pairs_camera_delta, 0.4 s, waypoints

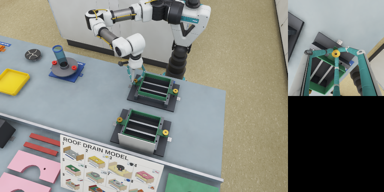R -54 -92 1197, -5 56 83, 22 -80 56, 21, tips 0 -17 199, 16 5 199, -14 12 199. Base. Camera 1861, 5 -56 -83

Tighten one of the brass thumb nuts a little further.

position x=+1 y=-1 z=+0 rotation rx=+0.0 ry=+0.2 rz=+0.3 grip=+1 thumb thumb_x=+1 thumb_y=+23 thumb_z=-8 index index_x=-38 index_y=+1 index_z=-15 middle middle_x=+22 middle_y=-32 middle_z=-15 | base forward=+0 left=+0 turn_left=+0.0
